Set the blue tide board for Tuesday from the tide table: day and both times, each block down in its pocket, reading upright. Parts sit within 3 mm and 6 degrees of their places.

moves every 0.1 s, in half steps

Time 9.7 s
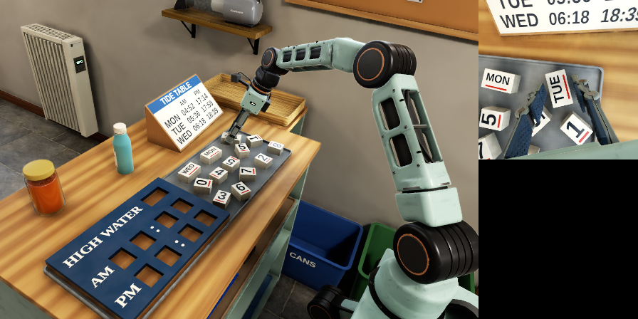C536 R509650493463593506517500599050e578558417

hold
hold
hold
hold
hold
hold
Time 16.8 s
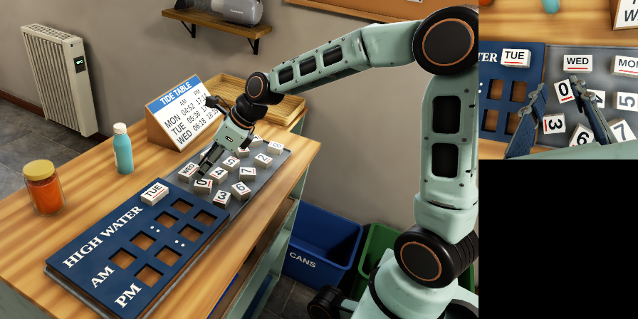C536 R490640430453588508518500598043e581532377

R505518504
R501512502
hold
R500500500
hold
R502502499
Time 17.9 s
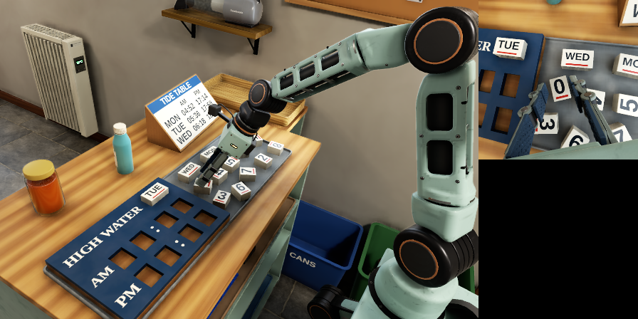C536 R492646431453588506513500599043e581534381

R500522500
R500516500
R500510500500502500488
R500506500
R500502500500500500500
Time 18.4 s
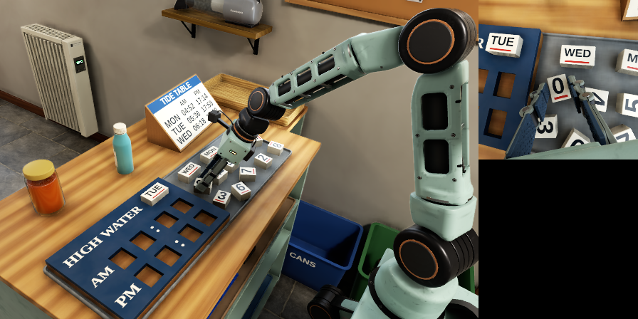C536 R492650431453588507514500599035e579535383

hold
R500494500
R500482500500500500495
R499466496
R496448491
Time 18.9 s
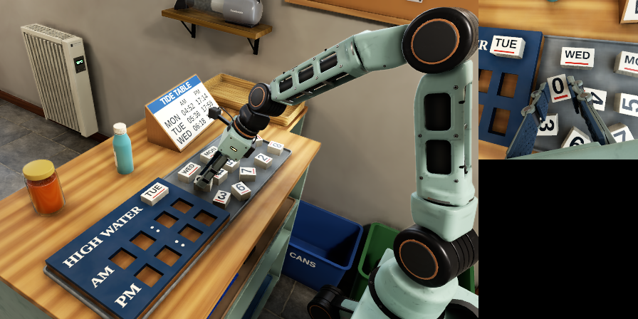C536 R492646430453588507514500599034e581534381

R487440477500504500500
R475446457500508500500
R461460432500512500500
R450474410500516500500
R443484395500518500500
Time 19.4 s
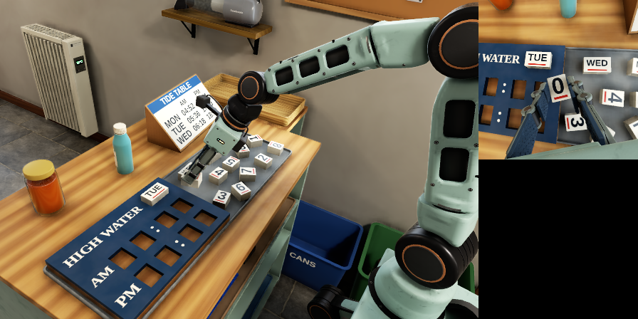C536 R483634416454588511523500597034e582530369

R441490392500518500500
R438494389498518501500
R438498391498518501500
R440502390498518501500
R440504390498520501500
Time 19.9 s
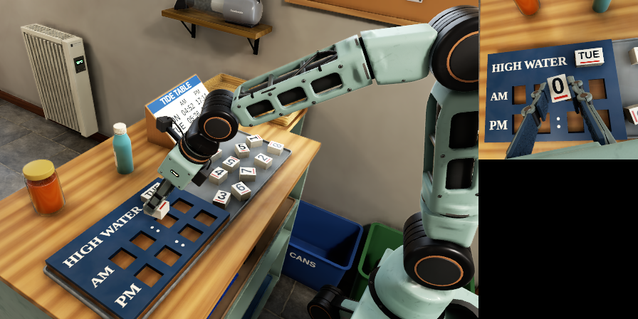C536 R467632387456588519539499592034e574531360

R444506397498518501500
R448512409498516501500
R460520427498514501500
R474530452498508501500
R485532474498504501500
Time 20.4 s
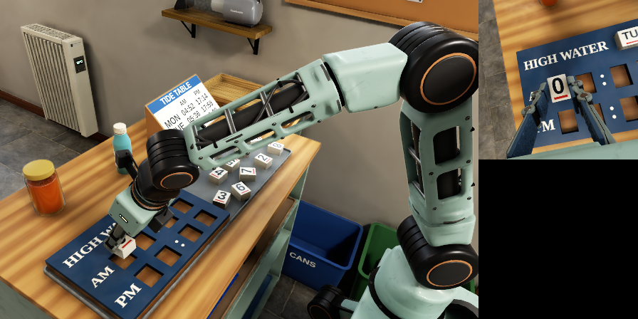C536 R455637365459588525551499586034e561536353

R494528489
R500520497
hold
R500502500
hold
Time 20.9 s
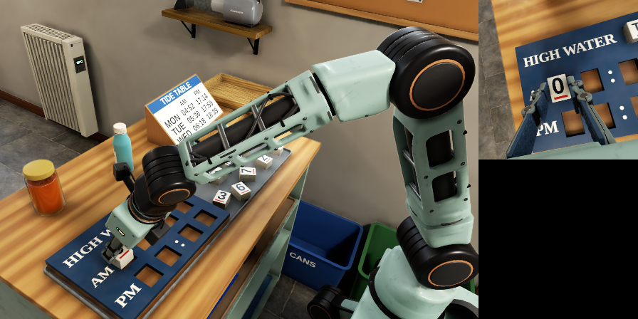C536 R454641364459588525552500586034e559537352

hold
R504502505
R507502510
R507504510
R502504506
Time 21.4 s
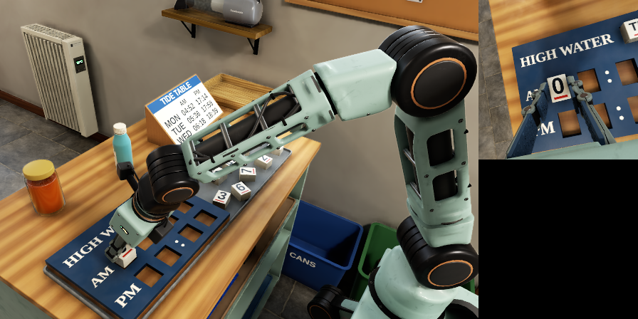C536 R455642365459588524552500586034e560537353

R500506503
R498510501
R500516500
R500520500
hold
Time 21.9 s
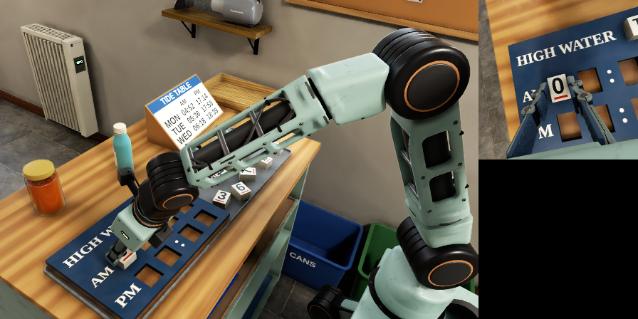C536 R455645366459588525552500586034e558537352

R500504500
hold
hold
R500502500500500500510
R500502500500500500506
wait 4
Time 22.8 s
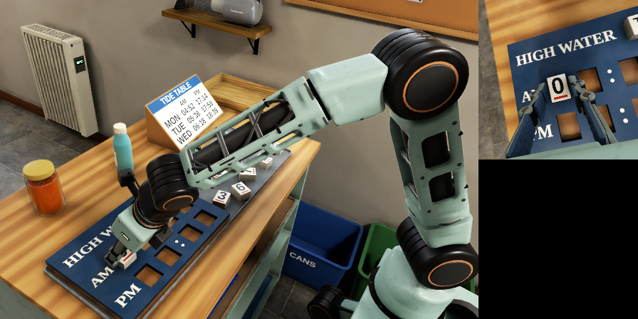C536 R455646366459588525552500586040e558538352

R500492500
R501478502
R508466514500504500500
R517464532500506500500
R532468559500510500507
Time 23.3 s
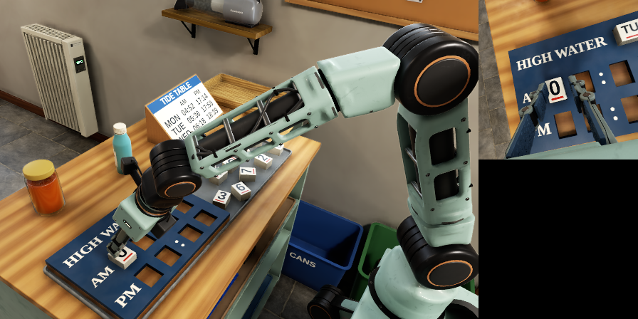C536 R457640369460588525554500584041e562536353

R548476587500516500500
R559484608500520500500
R563492613500520500500
R567498618503520500500
R565500616503520500500
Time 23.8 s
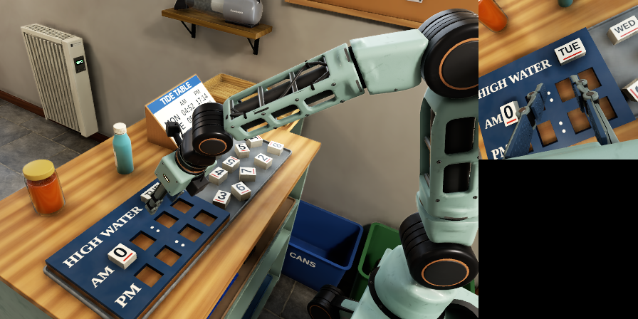C536 R473636396464587532567501574047e573531358

R565500616502522499500
R565500616500522500500
R565502616500520500500
R567502618502522499500
R565504616503522500500
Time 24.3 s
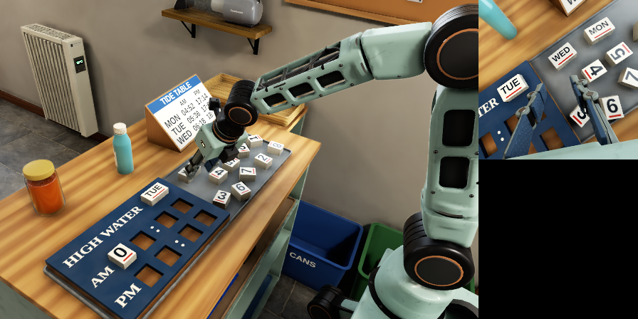C536 R491636428471588539580500560048e577531363

R567504618503520500500
R567504618502520499500
R564504617502522499500
R564506615503522500500
R563508610503520500500
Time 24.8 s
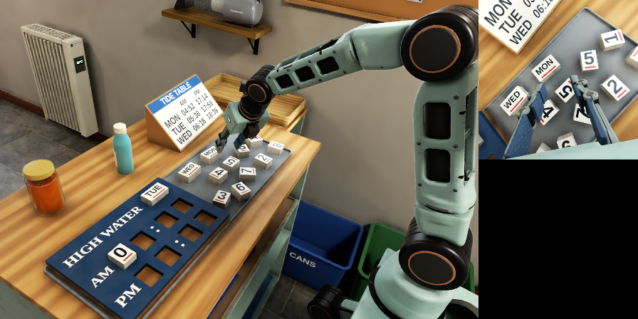C536 R509638460479587545590500543048e575533373

R555510596501516502500
R544512577501514502500
R529516551502510499500
R514520525
R504514509
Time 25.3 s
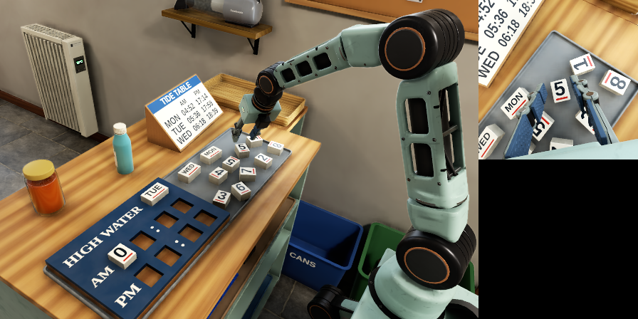C536 R519642477484587547594500533048e572536382

R501506502
R500500500501502502500
R500500500
R500500500500500500500
R498502497
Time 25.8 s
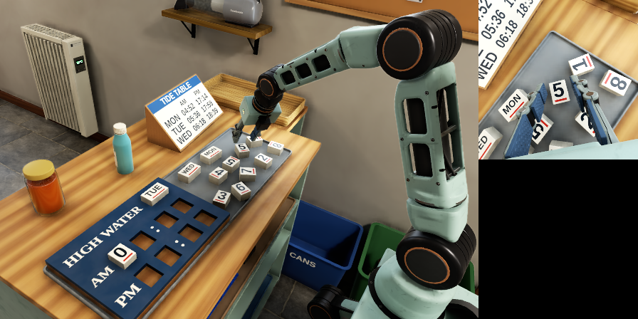C536 R519642478484587547595500532048e572537382

R496506495500502500500
R495512494
R496518495500502500500
R500522497
R500524497
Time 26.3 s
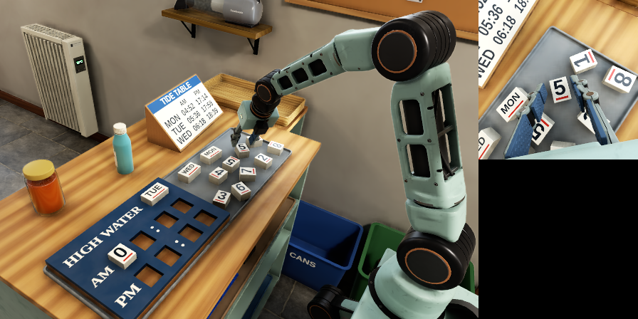C536 R518646477484587548595500531048e570537382

R499522498
R498516501
R500510500500500500483
hold
R500502500
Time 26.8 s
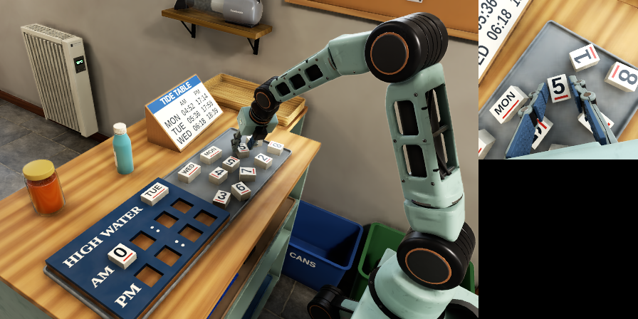C536 R518650476484587548595500531036e568538383

hold
hold
hold
R500494500500500500495
R500480500
R496460495
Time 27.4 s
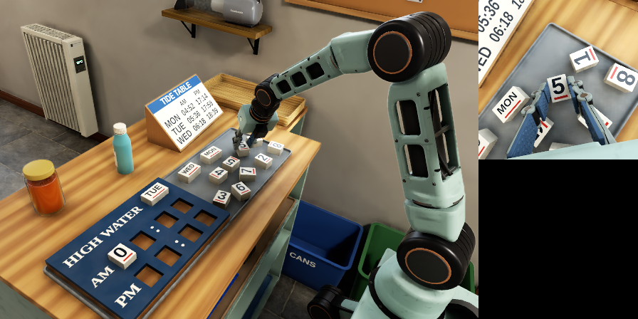C536 R518647476484587547595500531034e569538382

R492444486500498500500
R481442464500492500500
R467452440500486500500
R452466416499484498500
R441476399499480498500
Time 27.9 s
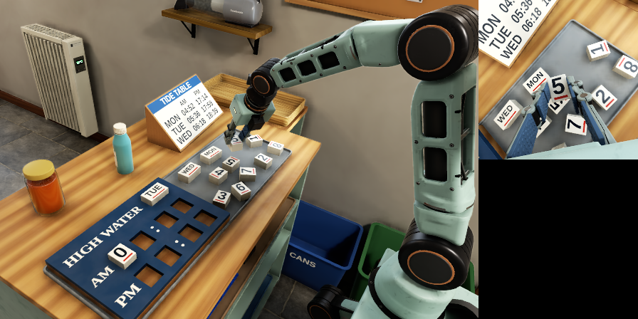C536 R509634461480587546591500541034e575533373

R440484390500478500500
R438490389500476500500
R438494389500476500500
R438498389499476498500
R437498387498476501500
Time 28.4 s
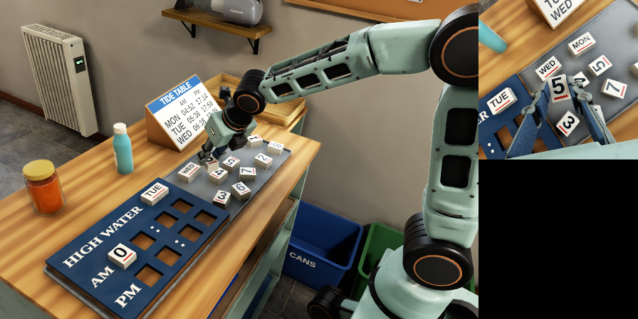C536 R493632431471587541580499560034e579530363

R437500387498478501500
R436500385498476501500
R437502387499476498500
R438504389497476500500
R438506389498476501500
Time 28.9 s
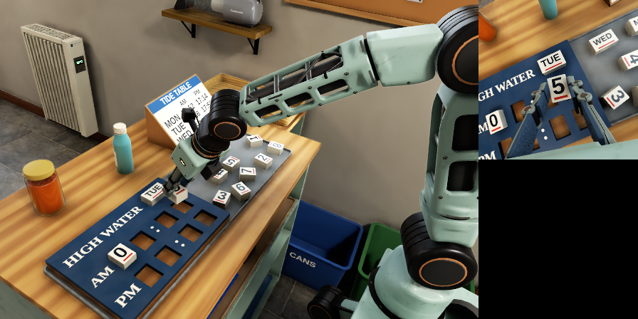C536 R475633400463587533565500576034e577530359

R439508393498478501500
R444512399500480500500
R456518423500484500500
R471526445498488501500
R483532468498492501500
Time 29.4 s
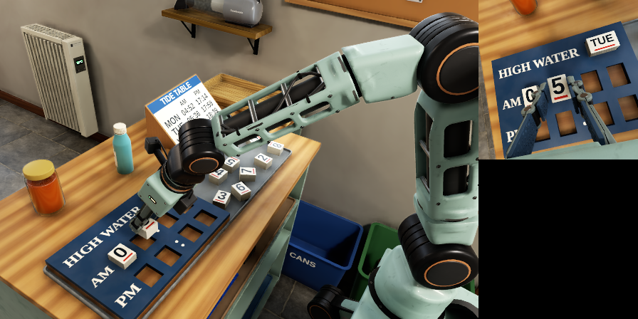C536 R463638379458587527553500585034e569533356

R492530486
R499520498
R501508502
hold
R500500500
hold
R500502500
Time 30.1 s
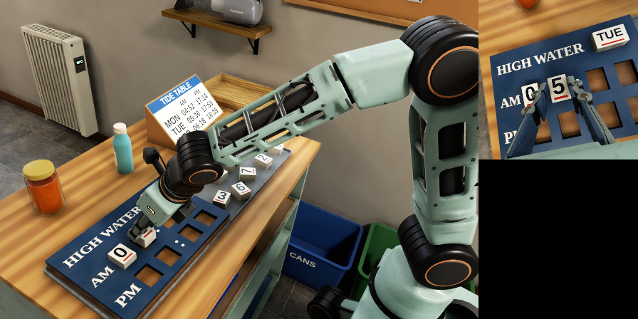C536 R463642378458587526552500585034e566534355

R500504500
R500508500
R497510500
R497514500
R500518500
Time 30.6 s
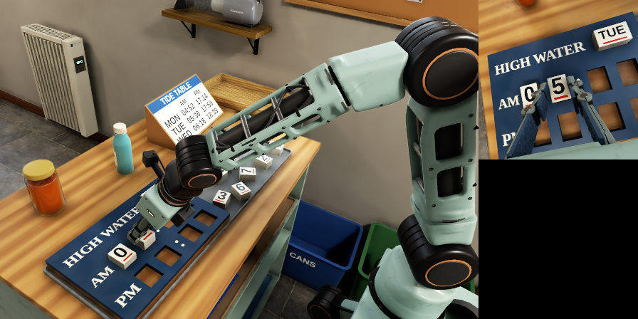C536 R462644378458587526552500585034e565534355

R503516500
hold
hold
R500504500499500498510
R500504500499500498506
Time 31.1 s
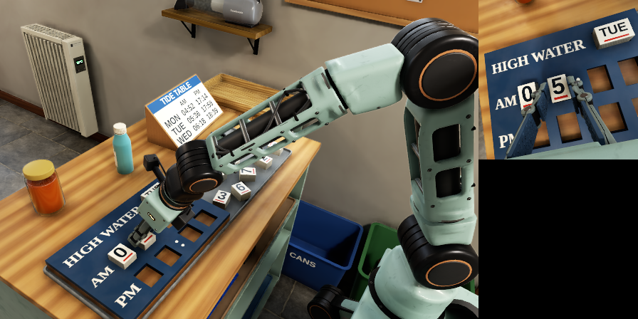C536 R463646378458587526552500585035e564535355

hold
hold
R500492500
R500478500
R508464507500506500500
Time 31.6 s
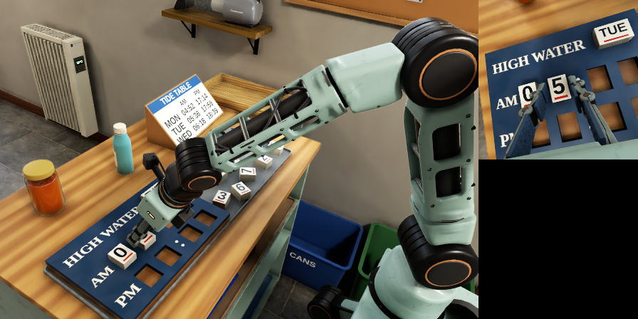C536 R463644378458587526552500585040e565534355

R518458517500516500500
R533462533499532498507
R551474551498552497500
R568490567496566495500
R577498575495574496500
